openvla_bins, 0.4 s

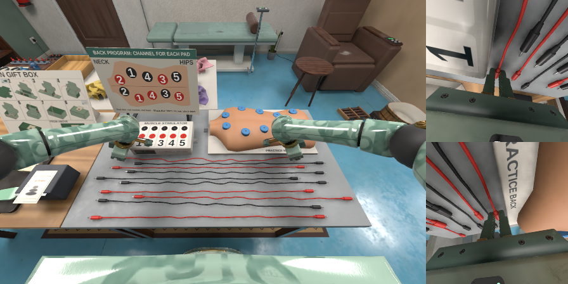R 356 58 666, 56 51 65, 2 -80 60, 10. L -393 62 668, -50 52 69, -1 80 -60, 10. Base. Head 0 53. Camera 592, 0 -61 -80

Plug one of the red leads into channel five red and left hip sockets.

130 102 106 151 114 167 0 151 95 101 150 142 87 0 128 128 128 128 128
